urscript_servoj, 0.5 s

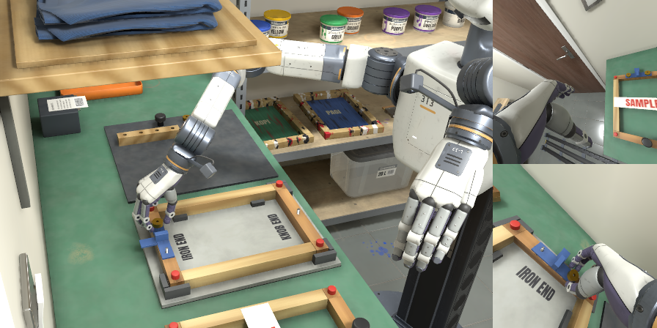R joints 93 53 -107 86 62 -51 56, 666 -343 64, 0 0 -100, 99 -16 -1, 28, tips 15 25 125, 24 68 126, 6 69 126, -10 40 63, -21 38 58. L joints 110 41 -71 84 71 -102 50, 611 254 412, 0 0 -100, -97 -24 0, 96, tips 15 12 123, 21 -106 124, 4 -106 125, -13 -107 122, -28 -104 102. Torso joints 631. Base. Camera 1209 550 924, -56 -62 -56, -76 65 5
servoj([1.6269, 0.9336, -1.8698, 1.4990, 1.0906, -0.8822, 0.9700]) # right
rq_move(180) # right
set_thumb([0.015, 0.025, 0.125]) # right
set_index([0.024, 0.068, 0.126]) # right
set_middle([0.006, 0.069, 0.126]) # right
set_ring([-0.010, 0.040, 0.063]) # right
set_little([-0.021, 0.038, 0.058]) # right
servoj([1.9192, 0.7226, -1.2381, 1.4737, 1.2346, -1.7771, 0.8782]) # left
rq_move(0) # left
set_thumb([0.015, 0.012, 0.123]) # left
set_index([0.021, -0.106, 0.124]) # left
set_middle([0.004, -0.106, 0.125]) # left
set_ring([-0.013, -0.107, 0.122]) # left
set_little([-0.028, -0.104, 0.102]) # left
set_torso([0.631])
set_base([0.000, 0.000, 0.0000])

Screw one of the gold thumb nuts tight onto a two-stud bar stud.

servoj([1.5905, 0.9692, -1.8169, 1.3576, 1.6339, -0.7046, -0.0016]) # right
rq_move(242) # right
set_thumb([0.015, 0.034, 0.123]) # right
set_index([0.023, 0.058, 0.125]) # right
set_middle([0.006, 0.060, 0.125]) # right
set_ring([-0.010, 0.040, 0.066]) # right
set_little([-0.021, 0.039, 0.059]) # right
servoj([1.9207, 0.7238, -1.2372, 1.4745, 1.2352, -1.7788, 0.8776]) # left
set_torso([0.630])
set_base([0.000, 0.000, 0.0003])
